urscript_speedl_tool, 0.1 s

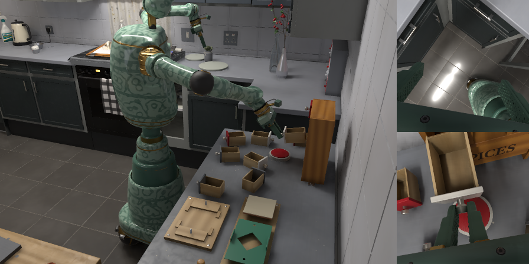R 345 700 1320, 59 78 -21, -34 0 -94, 14. L 23 480 2138, 34 94 1, 6 -1 -100, 110. Base. Camera 807, -1 46 89, 100 2 0

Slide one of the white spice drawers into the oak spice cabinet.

speedl(in_tool([0.025, -0.006, 0.025, 0.00, 0.00, 0.00]), a=5) # right
rq_move(255) # right
speedl(in_tool([0.000, 0.000, 0.000, 0.00, 0.00, 0.00]), a=5) # left
rq_move(0) # left
set_base([0.000, 0.000, 0.00])
